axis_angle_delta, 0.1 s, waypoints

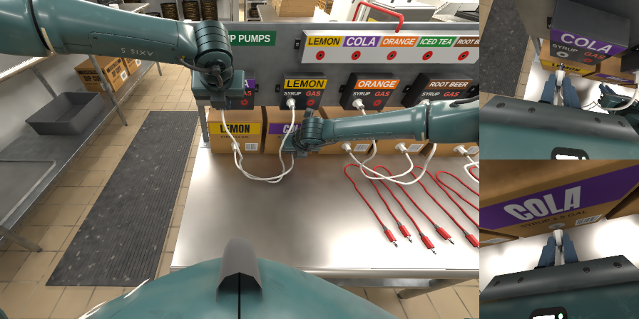R 612 -184 53, 58 -1 -82, -1 -100 0, 16. L 579 45 248, 58 0 -82, -1 -100 -1, 16. Base. Head 0 46. Camera 109 0 520, 70 0 -72, 0 -100 0

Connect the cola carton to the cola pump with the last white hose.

right position: 0.4 -0.1 0.0; rotation: 0.42 0.80 -0.42 0.6; gripper: 0.1
left position: 0.0 0.0 0.0; rotation: -0.14 0.35 0.93 0.2; gripper: 0.0
base: 0.0 0.0 0.0
head: -1.0 -0.7
